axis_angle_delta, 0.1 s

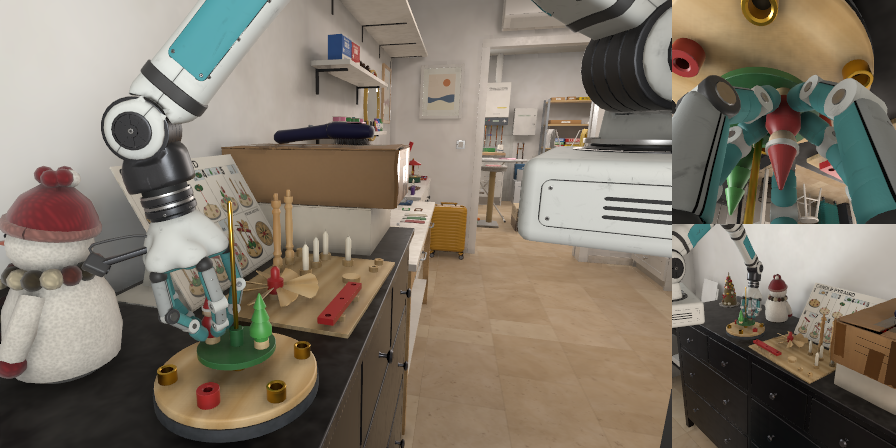R 512 293 1047, -16 -16 -97, 2 -99 16, 18, tips 0 -18 147, 17 -6 147, 10 13 146, -10 13 147, -16 -6 146. Base. Camera 113 638 1291, 50 -84 -22, -86 -52 0

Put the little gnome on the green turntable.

position: 0.0 0.0 0.0; gripper: 0.3; thumb: 0.1 1.0 -0.5; index: -1.4 0.3 -0.7; middle: -0.4 -0.8 -0.4; ring: 0.4 -1.0 -0.6; little: 1.1 0.4 -0.6
